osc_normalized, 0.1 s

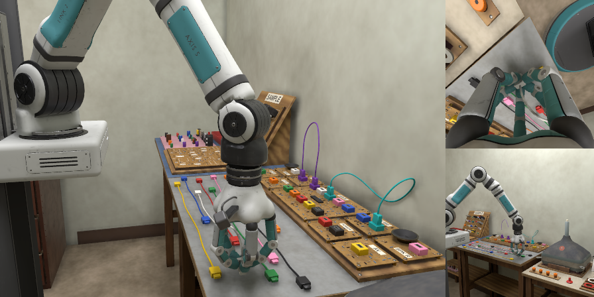R 414 -336 37, 0 -1 -100, 1 100 -1, 8, tips 0 -11 144, 15 -1 141, 7 11 142, -7 11 141, -14 -1 140. Base. Camera 237 -888 373, 24 95 -22, 97 -24 0

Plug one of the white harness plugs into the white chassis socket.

[0.001, -0.002, 0.055, 0.000, 0.000, 0.000, 1.00, 0.000, -0.055, 0.042, 0.068, -0.009, 0.063, 0.025, 0.043, 0.050, -0.024, 0.040, 0.049, -0.069, -0.009, 0.067, 0.000, 0.000, 0.000]
